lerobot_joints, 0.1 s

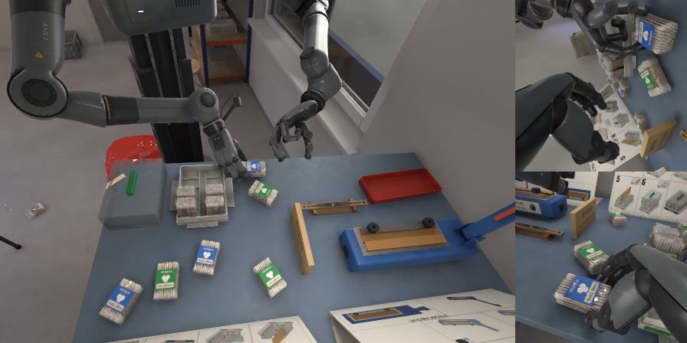R joints 40 35 -92 107 -11 -72 146, 465 42 25, 24 47 -85, 89 -45 0, 44, tips 17 16 123, 26 77 124, 6 76 124, -13 40 65. L joints 19 60 -34 113 106 -30 -126, 577 117 154, 82 -38 -43, 43 90 2, 52, tips 17 -12 124, 27 -81 125, 6 -81 125, -13 -40 67. Torso joints 774. Camera 869 -224 617, -49 39 -78, 53 84 8
{"right_j1.pos": 39.9, "right_j2.pos": 35.1, "right_j3.pos": -92.0, "right_j4.pos": 106.7, "right_j5.pos": -11.2, "right_j6.pos": -71.8, "right_j7.pos": 145.7, "right_grip.pos": 46, "right_thumb_x.pos": 17.0, "right_thumb_y.pos": 15.7, "right_thumb_z.pos": 123.4, "right_index_x.pos": 26.3, "right_index_y.pos": 76.7, "right_index_z.pos": 124.3, "right_middle_x.pos": 5.6, "right_middle_y.pos": 76.4, "right_middle_z.pos": 124.4, "right_ring_x.pos": -13.1, "right_ring_y.pos": 40.3, "right_ring_z.pos": 65.5, "left_j1.pos": 18.8, "left_j2.pos": 60.3, "left_j3.pos": -34.2, "left_j4.pos": 113.2, "left_j5.pos": 106.3, "left_j6.pos": -29.6, "left_j7.pos": -125.8, "left_grip.pos": 54, "left_thumb_x.pos": 16.9, "left_thumb_y.pos": -12.1, "left_thumb_z.pos": 123.6, "left_index_x.pos": 26.6, "left_index_y.pos": -80.6, "left_index_z.pos": 124.9, "left_middle_x.pos": 5.6, "left_middle_y.pos": -80.6, "left_middle_z.pos": 124.8, "left_ring_x.pos": -13.1, "left_ring_y.pos": -40.4, "left_ring_z.pos": 66.7, "t1.pos": 774.5}

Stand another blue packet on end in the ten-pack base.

{"right_j1.pos": 39.9, "right_j2.pos": 35.2, "right_j3.pos": -91.9, "right_j4.pos": 106.8, "right_j5.pos": -11.2, "right_j6.pos": -71.9, "right_j7.pos": 145.6, "right_grip.pos": 30, "right_thumb_x.pos": 18.0, "right_thumb_y.pos": 31.4, "right_thumb_z.pos": 120.7, "right_index_x.pos": 25.3, "right_index_y.pos": 69.8, "right_index_z.pos": 123.6, "right_middle_x.pos": 5.6, "right_middle_y.pos": 69.6, "right_middle_z.pos": 122.8, "right_ring_x.pos": -13.1, "right_ring_y.pos": 40.3, "right_ring_z.pos": 62.5, "left_j1.pos": 18.8, "left_j2.pos": 60.3, "left_j3.pos": -34.2, "left_j4.pos": 113.2, "left_j5.pos": 106.3, "left_j6.pos": -29.6, "left_j7.pos": -125.8, "left_grip.pos": 55, "left_thumb_x.pos": 16.8, "left_thumb_y.pos": -12.1, "left_thumb_z.pos": 123.6, "left_index_x.pos": 26.4, "left_index_y.pos": -80.8, "left_index_z.pos": 124.9, "left_middle_x.pos": 5.6, "left_middle_y.pos": -80.7, "left_middle_z.pos": 124.8, "left_ring_x.pos": -13.2, "left_ring_y.pos": -40.6, "left_ring_z.pos": 66.2, "t1.pos": 774.5}
